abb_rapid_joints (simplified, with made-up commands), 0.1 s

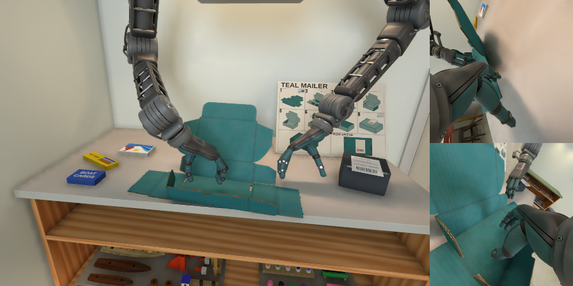R joints -29 19 -24 105 46 -71 -89, 136 -93 47, -9 1 -100, -26 97 3, 61, tips 15 9 124, 21 85 126, 4 86 125, -12 86 122. L joints -52 46 -33 111 -7 -10 -41, 49 193 36, 41 12 -91, 2 99 14, 96, tips 15 13 123, 21 -106 124, 4 -106 125, -13 -106 121. Torso joints 591. Base. Camera 738 14 387, -92 -12 -36, -14 99 2
T_ROB_R: MoveAbsJ [-29.2,19.4,-23.7,105.4,45.8,-70.9,-88.9], v10, fine, tool0;
T_ROB_R: g_MoveTo 61.4;
T_ROB_R: Set_thumb [15.1,8.9,124.5];
T_ROB_R: Set_index [20.9,85.0,125.7];
T_ROB_R: Set_middle [4.0,85.6,125.3];
T_ROB_R: Set_ring [-12.1,86.2,121.9];
T_ROB_L: MoveAbsJ [-52.5,46.3,-33.3,110.9,-7.0,-9.6,-40.7], v10, fine, tool0;
T_ROB_L: g_MoveTo 96.0;
T_ROB_L: Set_thumb [14.6,12.5,122.7];
T_ROB_L: Set_index [21.1,-105.8,124.2];
T_ROB_L: Set_middle [3.6,-106.4,124.9];
T_ROB_L: Set_ring [-12.9,-106.3,121.5];
Set_torso [590.7];
Set_base [0.0,0.0,0.0];

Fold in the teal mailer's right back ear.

T_ROB_R: MoveAbsJ [-27.9,18.7,-24.3,100.9,45.1,-68.7,-90.5], v200, fine, tool0;
T_ROB_R: g_MoveTo 61.3;
T_ROB_R: Set_thumb [15.2,8.7,124.4];
T_ROB_R: Set_index [20.9,85.2,125.7];
T_ROB_R: Set_ring [-12.1,86.0,121.9];
T_ROB_L: MoveAbsJ [-53.1,45.6,-32.6,110.6,-6.6,-9.4,-42.1], v30, fine, tool0;
T_ROB_L: Set_thumb [14.6,12.6,122.6];
T_ROB_L: Set_index [21.1,-106.0,123.6];
T_ROB_L: Set_middle [3.8,-106.9,125.1];
T_ROB_L: Set_ring [-12.9,-106.5,121.4];
Set_base [-0.1,0.0,0.0];
